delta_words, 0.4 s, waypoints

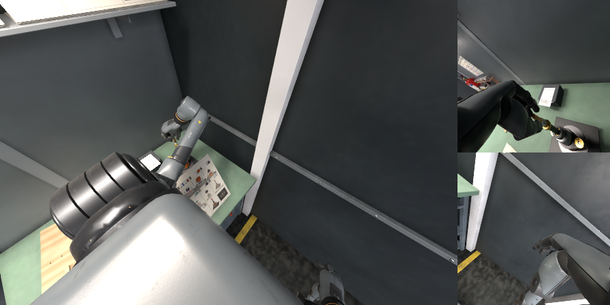R 305 712 -22, -1 100 1, 64 0 76, 96, tips 17 -13 122, 29 106 123, 6 107 125, -18 107 121. L -281 568 548, -5 100 0, 99 5 11, 16, tips 17 -31 124, 25 -63 125, 6 -63 125, -13 -41 66. Base. Head 40 52. Camera 1655, 0 78 62, 100 0 0

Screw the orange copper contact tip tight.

R right 0 tipaway 0t500500500i500500500m500500500r500500500 L left 1 down 1 tipaway 0 close 1t500500500i500499500m500500500r500500499 B500500500
